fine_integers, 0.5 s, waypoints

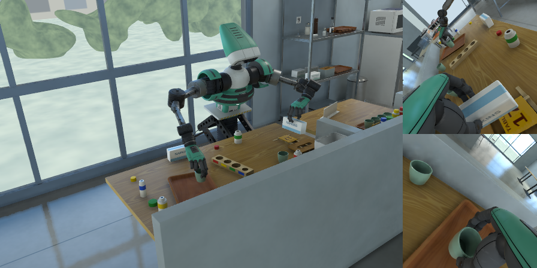R 601 -623 76, 8 -1 -100, 99 -13 8, 46, tips 15 15 124, 23 76 125, 6 76 125, -11 42 56, -22 42 51. L 528 71 151, 2 -12 -99, 2 99 -12, 38, tips 15 -20 124, 24 -73 125, 6 -73 125, -10 -43 56, -22 -42 51. Base. Camera 1889 -1399 913, -78 48 -39, 54 84 -6
60054,-62311,7618,23171,20325,838,4558,1550,1538,12433,2349,7592,12523,617,7601,12498,-1053,4235,5586,-2200,4188,5081,52841,7081,15074,358,31163,-1863,3769,1540,-1989,12414,2405,-7256,12537,589,-7259,12510,-980,-4287,5587,-2198,-4208,5062,0,0,0

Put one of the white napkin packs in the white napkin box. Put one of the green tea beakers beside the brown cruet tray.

59896,-62525,7216,23210,20311,742,3095,1616,2982,12243,2265,6851,12417,603,6868,12305,-1076,4263,5558,-2157,4184,5075,61536,9173,16885,-8626,29387,-2359,2275,1638,-3355,12134,2346,-6552,12420,556,-6554,12299,-990,-4309,5583,-2163,-4210,5052,-7,-10,0
